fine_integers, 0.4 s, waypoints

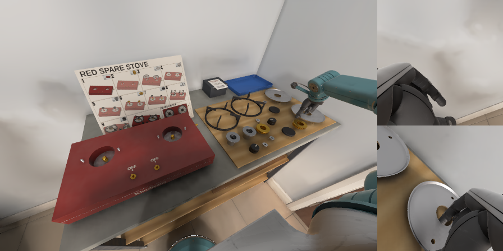R 409 -763 846, 0 6 -100, 1 -100 -6, 31, tips 15 16 124, 15 79 125, 7 44 70. L 543 513 1007, 0 -1 -100, -95 -31 0, 10, tips 15 -29 124, 16 -65 125, 6 -43 74. Base. Head -23 46. Camera 181 -31 1273, 64 -27 -72, -39 -92 0
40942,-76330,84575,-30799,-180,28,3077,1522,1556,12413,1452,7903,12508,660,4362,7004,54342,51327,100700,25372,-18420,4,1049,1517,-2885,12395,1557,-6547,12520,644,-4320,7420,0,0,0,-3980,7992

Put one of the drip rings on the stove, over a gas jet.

41315,-73047,88158,-30733,-1947,89,1564,1654,3914,11914,1719,5424,12015,660,4365,6589,54306,51340,100725,25373,-18419,6,1082,1503,-2898,12394,1564,-6591,12538,627,-4329,7414,-3,-10,-1,-3957,7996
